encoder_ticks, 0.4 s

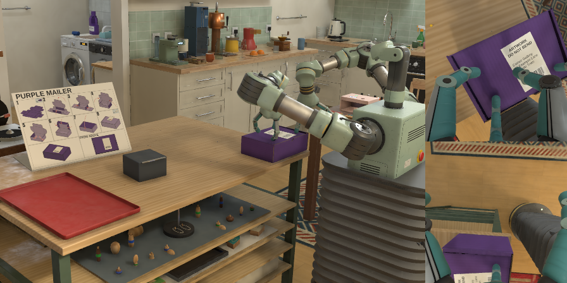R joints 127 29 -122 104 -104 106 55, 478 -220 993, 2 -30 -95, -89 42 -15, 142, tips 0 -108 127, 93 53 131, -96 56 128. L joints 116 27 -104 108 -103 75 -26, 512 35 994, 28 -26 -92, 3 -96 28, 67, tips 0 42 147, 35 -20 147, -37 -22 146. Torso joints 275. Base. Camera -670 1713 1587, 63 -71 -30, -74 -67 3
3497,2379,659,3230,867,3258,2678,142,0,-108,127,93,53,131,-96,56,128,3369,2360,868,3277,871,2900,1751,67,0,42,147,35,-20,147,-37,-22,146,275,0,0,2048

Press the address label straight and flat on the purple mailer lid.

3497,2379,659,3230,867,3258,2679,142,0,-109,127,95,55,128,-95,55,128,3418,2225,818,3094,963,3061,1583,90,0,50,147,44,-25,147,-48,-28,146,275,0,0,2048
